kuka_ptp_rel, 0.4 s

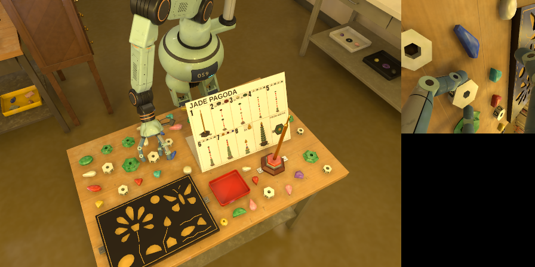R joints 55 52 113 115 37 -122, 365 -378 22, 61 -5 -79, 58 -65 49, 85, tips 0 -10 147, 66 39 147, -56 33 147. Torso joints 270. Base. Camera 1043 -511 1029, -55 26 -79, 45 89 -2

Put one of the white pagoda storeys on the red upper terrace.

PTP_REL {A1 -0.04, A2 0.01, A3 0.02, A4 0.08, A5 0.00, A6 -0.06}
GRIP(74.1)
SET_middle({middle_x 15.5, middle_y -9.4, middle_z 0.8})
